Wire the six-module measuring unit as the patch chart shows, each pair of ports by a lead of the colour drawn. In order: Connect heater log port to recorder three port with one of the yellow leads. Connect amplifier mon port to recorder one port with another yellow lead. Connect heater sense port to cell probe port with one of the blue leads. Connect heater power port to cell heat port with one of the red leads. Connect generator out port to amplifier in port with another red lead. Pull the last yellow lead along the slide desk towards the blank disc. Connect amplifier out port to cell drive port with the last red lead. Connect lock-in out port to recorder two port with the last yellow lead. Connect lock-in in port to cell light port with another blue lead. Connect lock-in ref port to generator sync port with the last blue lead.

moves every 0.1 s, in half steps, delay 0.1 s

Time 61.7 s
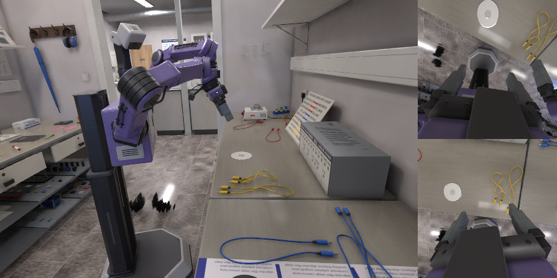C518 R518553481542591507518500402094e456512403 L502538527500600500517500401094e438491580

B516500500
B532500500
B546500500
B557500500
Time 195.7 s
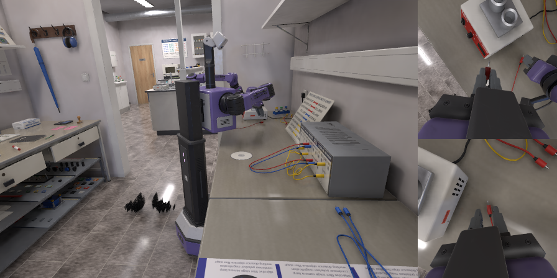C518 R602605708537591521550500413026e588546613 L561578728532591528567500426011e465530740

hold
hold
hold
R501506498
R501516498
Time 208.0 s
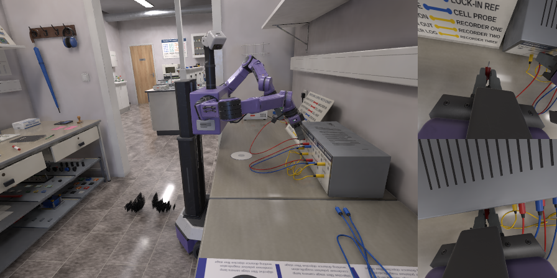C518 R613596524540591495486500401011e521545480 L600580569542591494486500401011e571504651

L500500500
hold
R497500501
hold
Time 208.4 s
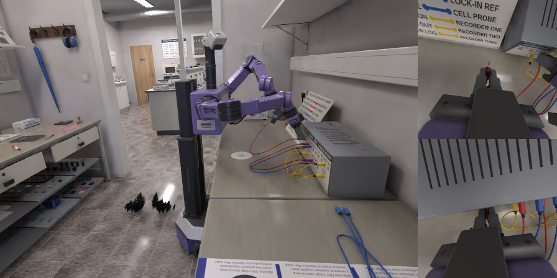C518 R613596524542591494486500401011e520546480 L601580569542591494486500401011e571504651

hold
R500500500
R500500500500500500512
hold
hold
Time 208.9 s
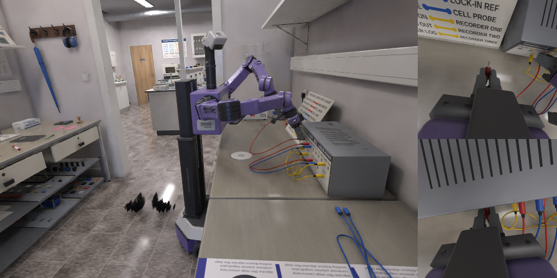C518 R612596524542591495486500401023e520546480 L601580569542591494486500401011e571504651

hold
R500498500
R497494501
R493486501
R485470499
R475456497 L499500497
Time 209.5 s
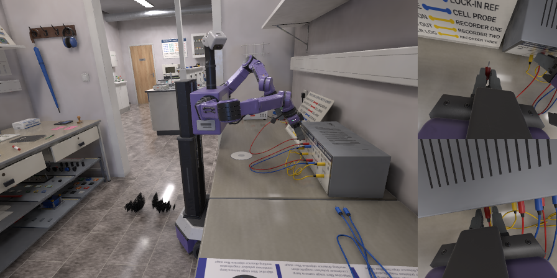C518 R612595524542591495486500401023e520546480 L601580569542591494486500401011e571504651

R459440484 L500502487
R441430471 L502506470
R421426452 L505514440
R406426438 L508522415e502536423
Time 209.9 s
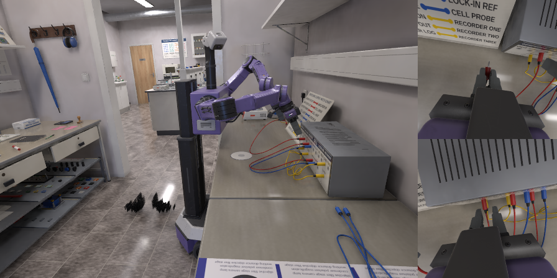C518 R606586522542590495486500401023e514544478 L601581567542591494486500401011e571504649

R392432429 L512534399e503552408
R386440428 L514544398497500501500
R389452437 L516554417
R398460448 L517556442
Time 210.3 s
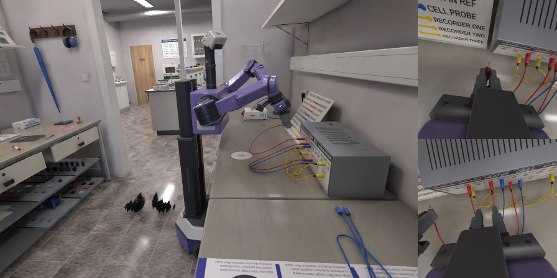C518 R590574511543590495486501401023e495547475 L603586552541591495486501401011e571512635

R421472461 L519548467
R445480475 L520538486
R469490487 L521524494
L519514498
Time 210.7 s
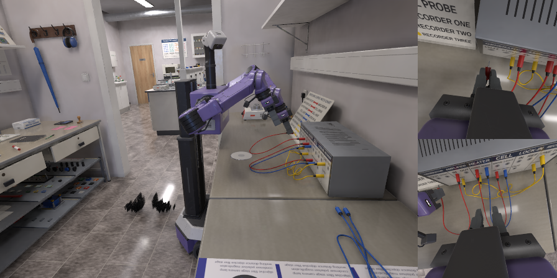C518 R575569504543590495487501401023e482553475 L606594544541591494486500401011e571520627

L516506499
L512500499
L509498500
hold
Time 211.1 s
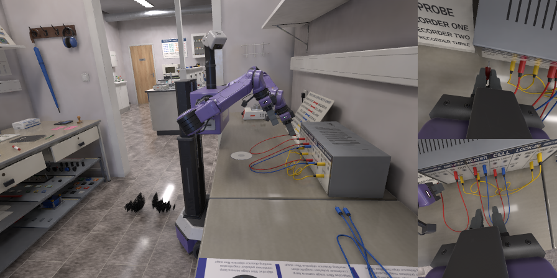C518 R573568503542590495486501401023e480554476 L609596544541591494486500401011e572521626

L503500499
hold
hold
hold
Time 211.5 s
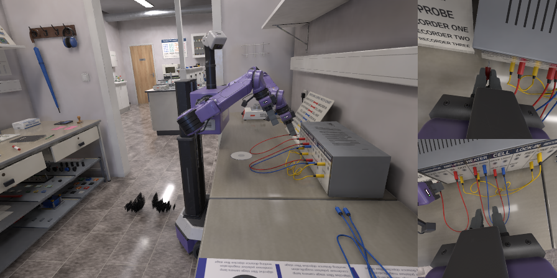C518 R573568503542591495486500401023e480554476 L609596544541591494486500401011e572522626

L506498501
L512498499502500501500e505512498
L514498498e505514498
L515498496e506514496
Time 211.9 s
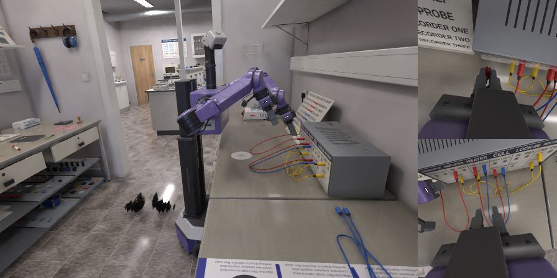C518 R573568503542591495486500401023e480554476 L611596543541591495486500401011e573523626

L514498498
L514498498
L512500499
L512500497
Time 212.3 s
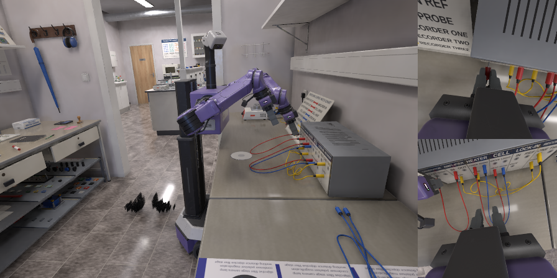C518 R573568503542590495486500401023e480554476 L612595543541591495486501401011e573524625

hold
hold
hold
L514500498
L520500496
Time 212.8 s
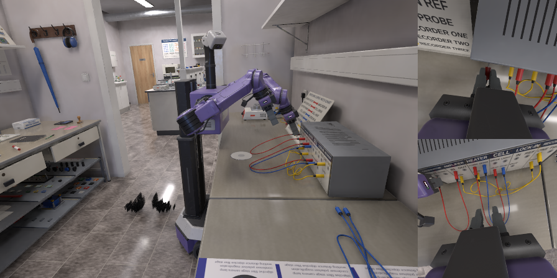C518 R573568503542590495486500401023e480554476 L613595543540591495486501401011e573525625

L524500496
L524500496499500497500
L529502496
L529502494
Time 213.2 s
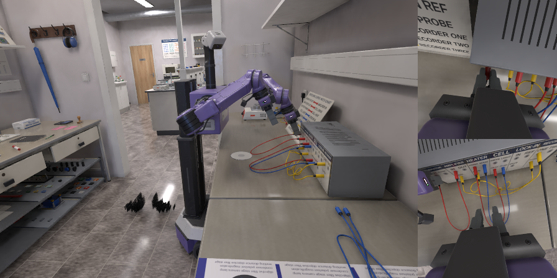C518 R573568503542590495486500401023e480554476 L614595543540592495486501401011e574526625

L527502495
hold
hold
hold
L514500498
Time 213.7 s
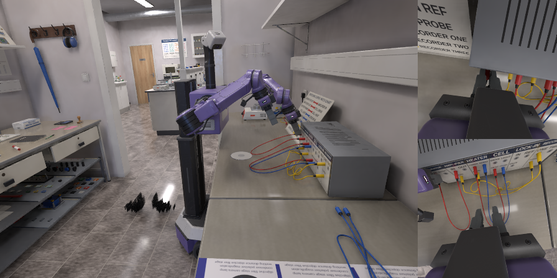C518 R573568503542590495486500401023e480554476 L615595543540592496486501401011e574527624

L510500498
L503500499
L498500499
L497500501
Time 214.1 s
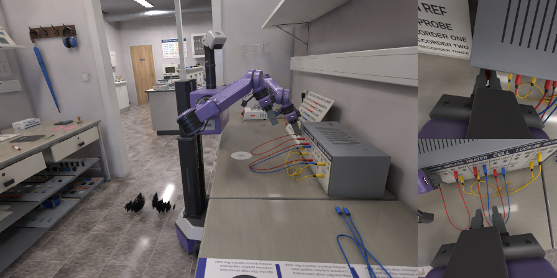C518 R573568503542590495486500401023e480554476 L615595543540591495486501401011e573526624

hold
hold
hold
L500500500
L500500500500500500512
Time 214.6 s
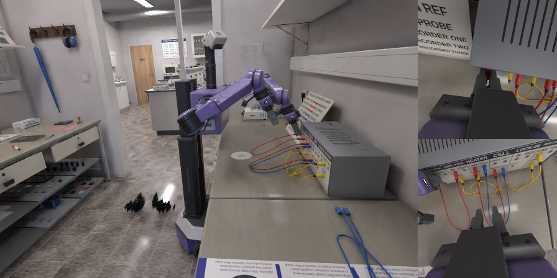C518 R574568503542591495486500401023e481554476 L615595543541591495486501401011e573525625

hold
hold
hold
L500498500
L497492501
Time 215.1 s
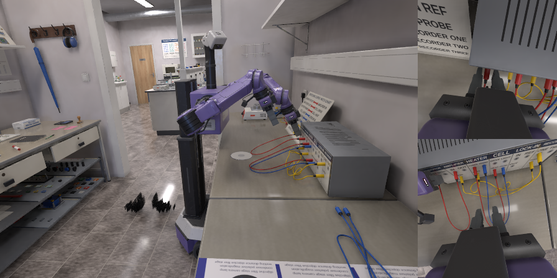C518 R573568503542591495486500401023e480554476 L615595543541591495486501401023e573525625

L493484501
L485472508500504500500e501482516
L477460515500510500500e505470531
L465456534499522502500e513454560
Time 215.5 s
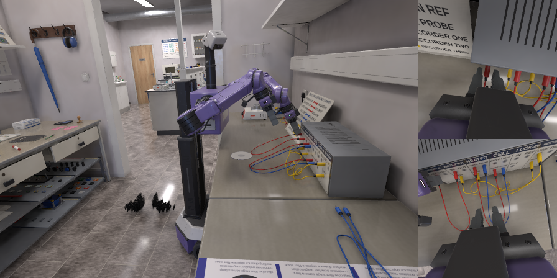C518 R573568503542591495486501401023e480554476 L614593543541591494485501401023e573524625

L457460557501536503500e521446588
L447476585501556503500e534450626
L443490608503572504500e544466655
L440502622503584504500e550490676
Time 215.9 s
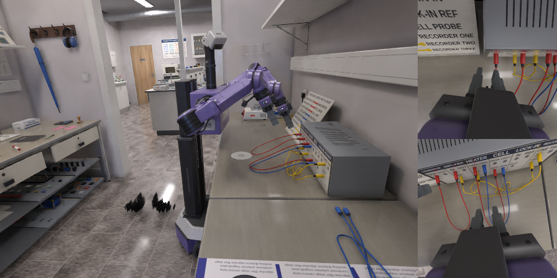C518 R573568503542591495487501401023e480554476 L606587553539591485463501407023e576515638

L444508628503588504500e546518683
L455512627503590504500e539546684
L472512625503592504500e529570677
L494512622503592504500e517584666
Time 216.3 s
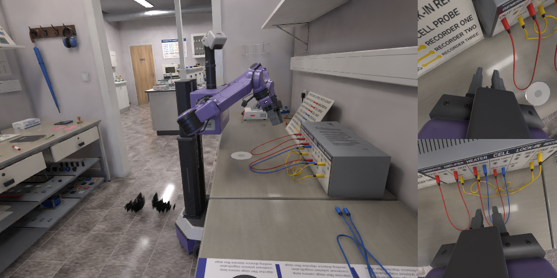C518 R573568503542590495487501401023e480554476 L598587574526592470423501436023e583516668

L512512622503592504500e501590652
L522514624504592502500e487590636
R500500500 L524516628504592502500e474584621
L519516634504592502500e464572605
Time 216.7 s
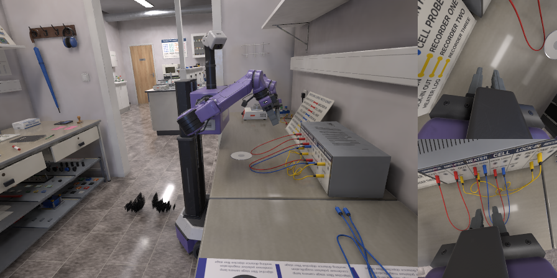C518 R573568503542591495487501401023e480554476 L600589597504592462400501491023e583534700

L515516639504592502500e458560591
L511516641504592500500e455550578
L508516642504592500500e458544564
L511516641504592500500
